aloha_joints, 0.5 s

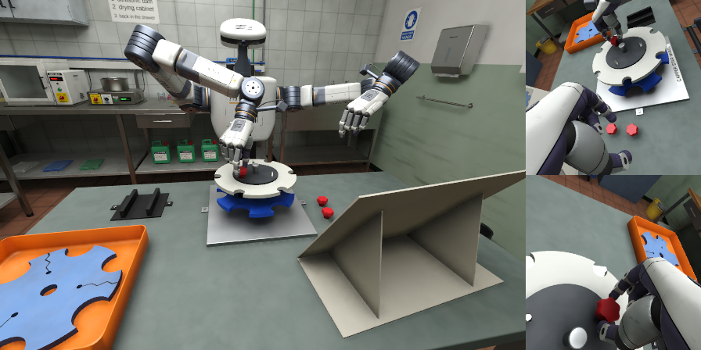R joints 123 15 -116 105 83 -83 116, 538 -45 141, 0 0 -100, 86 -51 0, 18, tips 15 24 124, 15 69 125, 7 45 63, -10 43 56, -22 42 51. L joints 114 68 -96 93 131 -83 -37, 485 301 225, -16 -6 -99, -36 93 0, 26, tips 15 -18 124, 15 -75 126, 7 -43 74, -10 -40 66, -21 -40 59. Torso joints 619. Base. Camera 1157 -86 420, -89 15 -44, 15 99 3
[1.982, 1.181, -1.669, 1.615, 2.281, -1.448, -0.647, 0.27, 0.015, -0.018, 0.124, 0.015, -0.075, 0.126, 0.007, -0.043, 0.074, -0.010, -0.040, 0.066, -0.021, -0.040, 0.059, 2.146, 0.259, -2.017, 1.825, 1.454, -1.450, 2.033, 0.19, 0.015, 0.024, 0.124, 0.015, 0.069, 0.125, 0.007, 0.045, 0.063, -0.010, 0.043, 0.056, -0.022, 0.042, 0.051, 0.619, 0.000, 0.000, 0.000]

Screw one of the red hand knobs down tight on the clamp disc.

[1.981, 1.182, -1.669, 1.613, 2.282, -1.449, -0.650, 0.27, 0.015, -0.018, 0.124, 0.015, -0.076, 0.126, 0.007, -0.043, 0.074, -0.010, -0.041, 0.066, -0.022, -0.039, 0.059, 2.101, 0.538, -1.986, 1.951, 1.338, -0.978, 1.210, 0.27, 0.014, 0.018, 0.124, 0.015, 0.075, 0.126, 0.007, 0.043, 0.069, -0.010, 0.040, 0.061, -0.021, 0.041, 0.055, 0.619, 0.000, 0.000, 0.000]
